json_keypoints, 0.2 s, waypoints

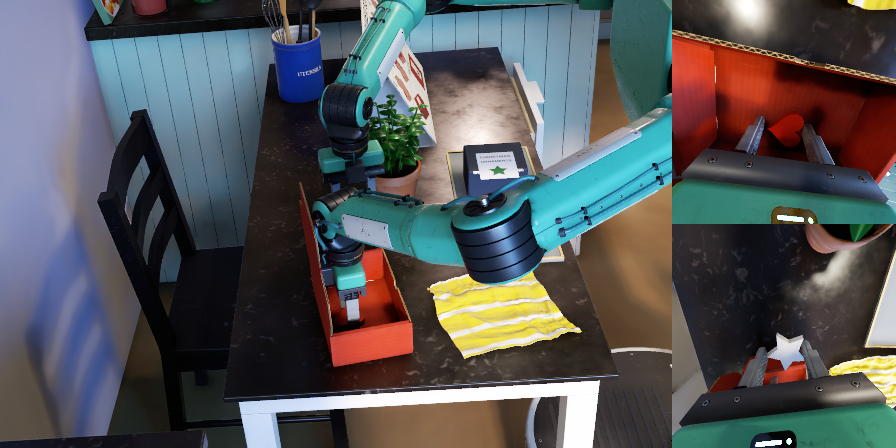R 624 -19 123, 0 -1 -100, -98 -21 1, 50. L 640 160 19, 0 0 -100, -21 98 0, 56. Base. Camera 559 1400 1043, 6 -83 -56, -100 -2 -8
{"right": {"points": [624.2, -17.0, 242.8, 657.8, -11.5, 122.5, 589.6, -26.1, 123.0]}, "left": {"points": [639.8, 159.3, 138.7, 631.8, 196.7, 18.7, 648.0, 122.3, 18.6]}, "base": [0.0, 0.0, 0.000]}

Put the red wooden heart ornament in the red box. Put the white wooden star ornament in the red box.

{"right": {"points": [624.2, -16.8, 242.7, 653.0, -12.4, 122.5, 594.4, -24.9, 123.0]}, "left": {"points": [638.0, 159.2, 185.4, 628.3, 203.8, 65.4, 647.7, 114.7, 65.4]}}
